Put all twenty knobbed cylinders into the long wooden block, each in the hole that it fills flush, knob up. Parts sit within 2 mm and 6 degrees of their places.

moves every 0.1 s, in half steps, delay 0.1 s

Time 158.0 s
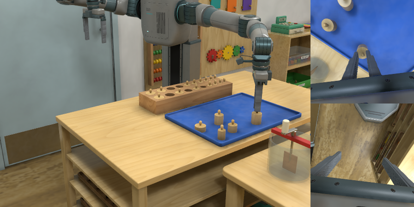C522 R418614773500600500576500435128e368558840 L607660623500600500515500599023e613585708

hold
hold
hold
L500498504500500500476
hold
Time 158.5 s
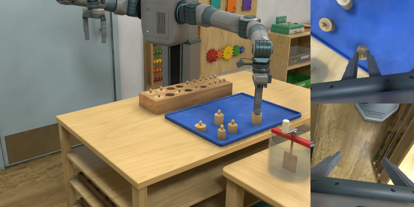C522 R418614773500600500576500435128e368558840 L607661623500600500515500599023e613585709

hold
L501496502
L501486502
L499458503
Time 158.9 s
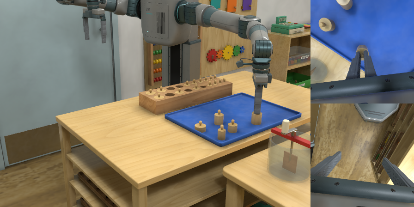C522 R418614773500600500576500435128e368558840 L608661623500600500515500599010e613585709

L493432509
L477416524
L454422543
L429440561
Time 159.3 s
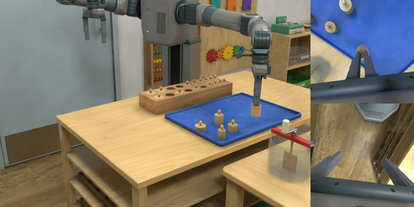C522 R418614773500600500576500435128e368558840 L604649626500600500515500599010e617582711

L411460576
L403472584
L400476587
L399480588
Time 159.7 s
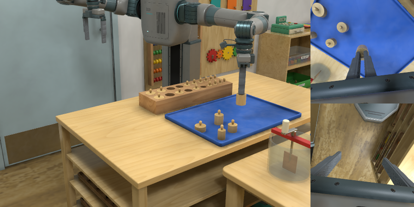C522 R418614773500600500576500435128e368558840 L588643639501600499515501599010e625581717

L399482590
L399484588
L399484590
L399486588
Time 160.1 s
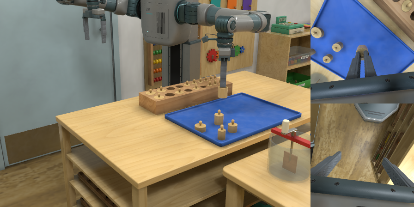C522 R418614773500600500576500435128e368558840 L571640654501600499515501599010e627581718

L399488588
Re501500497 L399488588e475494480
L399488588e469492475
L397488588
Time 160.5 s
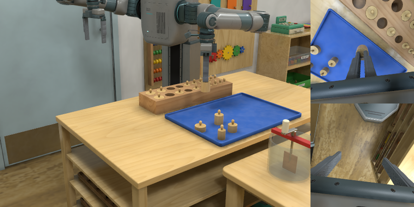C522 R418614773500600500576500435128e368558840 L553638669501600499515501599010e624580716

L397490588
L397490588
L399490588
L399490588
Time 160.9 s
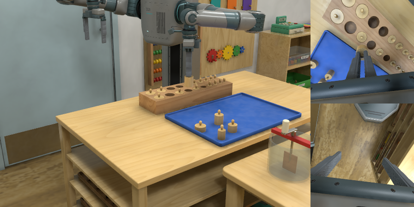C522 R418614773500600500576500435128e368558840 L535637684500600499515501599010e616580710

L405492583e431492460
L422496570
L445502551
L470510528
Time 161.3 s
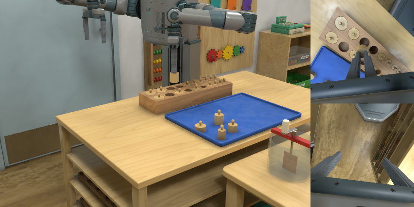C522 R418614773500600500576500435128e368558840 L521636696500600500515500599010e605579704

L488514513
L498510505
hold
hold
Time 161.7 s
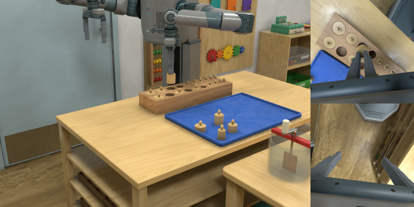C522 R419614773500600500576500435128e368558840 L520638697500600500515500599010e604579703

hold
L499522503
L499546503
L499552503
L499540503
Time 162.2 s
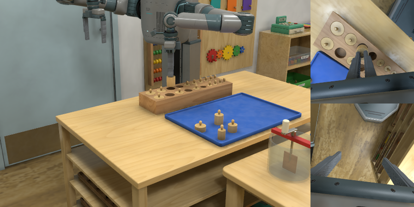C522 R418614773500600500576500435128e368558840 L519645697500600500515500599010e604581703

L500520504
hold
hold
L501498502
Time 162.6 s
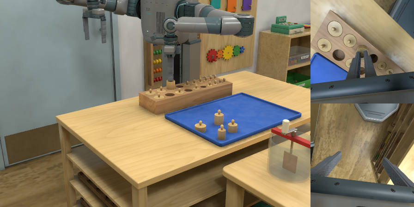C522 R418614773500600500576500435128e368558840 L519648697500600500515500599010e604582703

hold
L501500502
L499516503
L499534503
L499546503
L499548503
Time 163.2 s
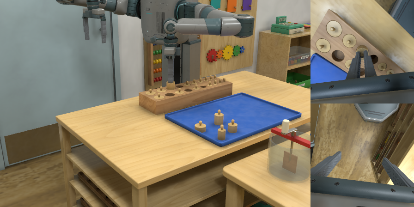C522 R418614773500600500576500435128e368558840 L519650697500600500515500599010e604583703

L501534502
L501520502
hold
L501502502500500500510
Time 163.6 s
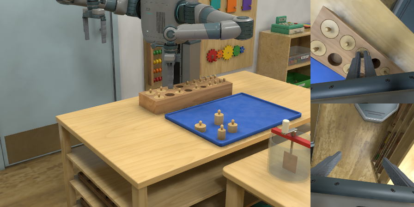C522 R418614773500600500576500435128e368558840 L519657697500600500515500599010e604586704

L501500502500500500508
hold
hold
L499492503
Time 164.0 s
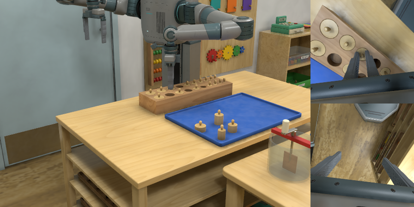C522 R418614773500600500576500435128e368558840 L519658697500600500515500599018e604586704

L500468504
L501438502e497476497
L509406490e502466499
L520392473500500500515e508462505
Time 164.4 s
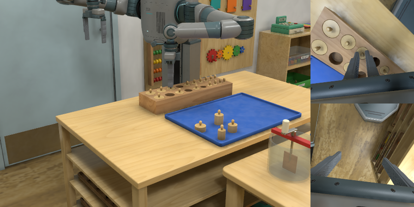C522 R418614773500600500576500435128e368558840 L519652697500600500515500599018e605583704

L537406445
L553432420
L565464400
L571488394
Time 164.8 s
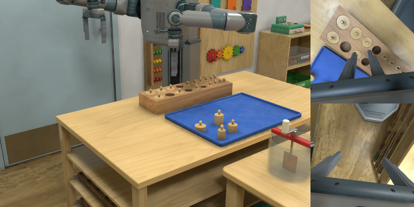C522 R418614773500600500576500435128e368558840 L525637689500600500515500599033e608579706

L572508391
L572518391497500499500
L572526391
L572532391
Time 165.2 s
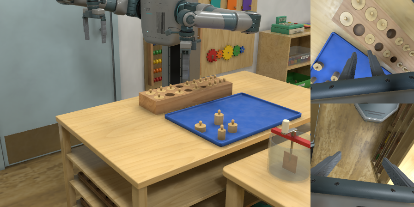C522 R418614773500600500576500435128e368558840 L539638667499600501515499599033e613580708

L571536394
L571538394e485506489
L571542394e477506485
L569542395e467508480
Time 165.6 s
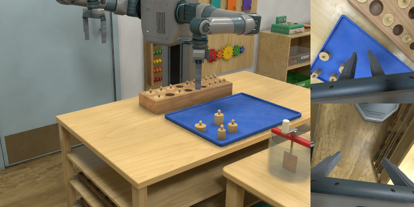C522 R418614773500600500576500435128e368558840 L550643651499600501515499599033e612581708

L569544395e456510474
L566544398
L557538414
L544530436
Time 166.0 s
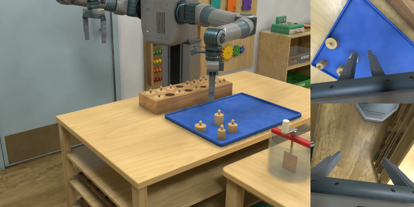C522 R418614773500600500576500435128e368558840 L563652630499600501515499599033e604583703

L526516462
L511506483
hold
hold
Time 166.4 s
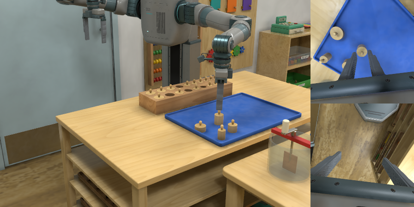C522 R418614773500600500576500435128e368558840 L568655623499600500515500599033e601584702

L501498502
L501502502499500498490
L501520502
L501536502
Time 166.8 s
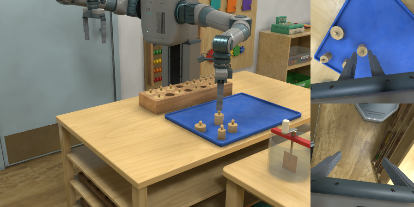C522 R418614773500600500576500435128e368558840 L568656623500600500515500599025e601584702

L501536502
L499522503
hold
hold
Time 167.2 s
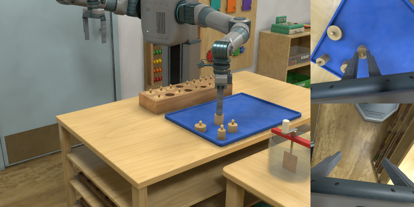C522 R418614773500600500576500435128e368558840 L568662623501600500515500599023e600586702

hold
L501496502500500500476
hold
hold
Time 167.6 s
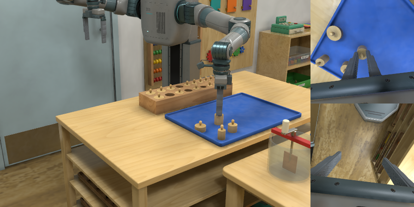C522 R418614773500600500576500435128e368558840 L568662623501600500515500599015e600586702

hold
L499492503
L499468503
L498440507
L492420524
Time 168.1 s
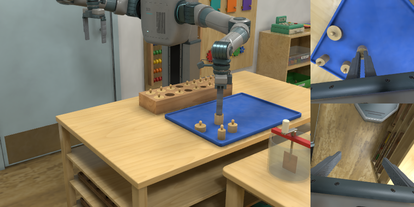C522 R418614773500600500576500435128e368558840 L568659623500600500515500599010e600585702

L481416546
L467432577
L456450598
L451466613
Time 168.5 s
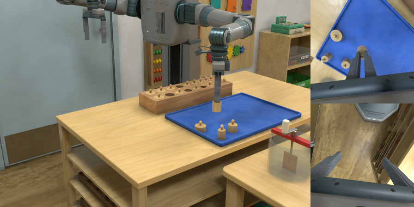C522 R418614773500600500576500435128e368558840 L565648629501600499515501599010e606582704

L449474618
L447480621
L446482623
L446484621
